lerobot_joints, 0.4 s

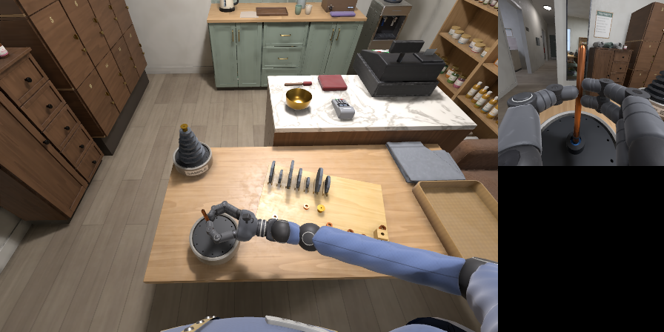R joints 25 41 -75 111 -3 16 123, 506 142 983, 17 99 0, 99 -17 0, 4, tips 0 -16 160, 15 10 161, -15 10 161. Torso joints 917. Base. Head 0 50. Camera 132 -6 1728, 64 0 -77, 0 -100 0
{"j1.pos": 24.6, "j2.pos": 41.2, "j3.pos": -75.4, "j4.pos": 111.1, "j5.pos": -3.1, "j6.pos": 15.5, "j7.pos": 122.6, "grip.pos": 2, "thumb_x.pos": 0.0, "thumb_y.pos": -15.9, "thumb_z.pos": 159.8, "index_x.pos": 15.2, "index_y.pos": 10.3, "index_z.pos": 161.4, "middle_x.pos": -15.2, "middle_y.pos": 10.2, "middle_z.pos": 160.6, "t1.pos": 916.9, "forward.pos": 0.0, "left.pos": 0.0, "turn_left.pos": 0.0, "pan.pos": 0.1, "tilt.pos": 49.9}

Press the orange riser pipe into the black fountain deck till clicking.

{"j1.pos": 24.4, "j2.pos": 41.0, "j3.pos": -75.5, "j4.pos": 110.4, "j5.pos": -3.1, "j6.pos": 15.9, "j7.pos": 122.4, "grip.pos": 0, "thumb_x.pos": 0.0, "thumb_y.pos": 3.2, "thumb_z.pos": 145.8, "index_x.pos": 15.2, "index_y.pos": -6.3, "index_z.pos": 150.9, "middle_x.pos": -15.2, "middle_y.pos": -4.3, "middle_z.pos": 151.3, "t1.pos": 916.9, "forward.pos": 0.1, "left.pos": -0.1, "turn_left.pos": 0.0, "pan.pos": 0.1, "tilt.pos": 49.9}
